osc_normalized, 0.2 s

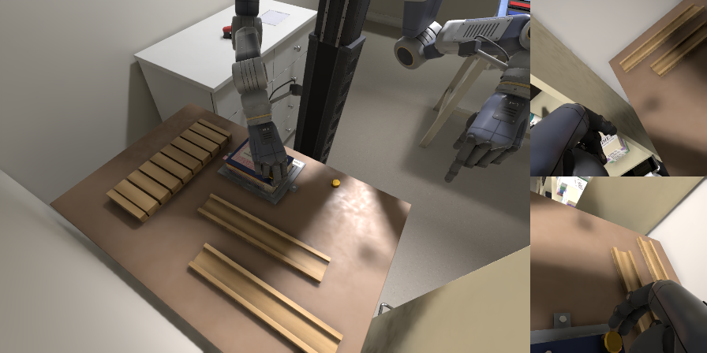R 420 152 71, 2 3 -100, 50 86 4, 28, tips 15 25 125, 23 68 125, 6 68 125, -10 41 63, -22 40 57. L 230 470 190, 0 -1 -100, -99 -11 0, 63, tips 15 7 124, 15 -99 126, 6 -44 74, -10 -40 66, -21 -39 59. Base. Camera 742 383 571, -48 -38 -79, -63 77 1

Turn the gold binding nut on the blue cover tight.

[-0.001, -0.002, -0.005, 0.002, -0.002, 0.567, 0.41, 0.000, 0.000, 0.000, 0.000, 0.000, 0.000, 0.000, 0.000, 0.000, 0.000, -0.001, 0.010, 0.000, 0.000, 0.000, 0.000, 0.000, 0.000, 0.000, 0.000, 0.000, -0.31, 0.000, 0.000, 0.000, 0.000, 0.000, 0.000, 0.000, 0.000, 0.000, 0.000, 0.000, 0.000, 0.000, 0.000, 0.000, 0.000, 0.000, 0.000]
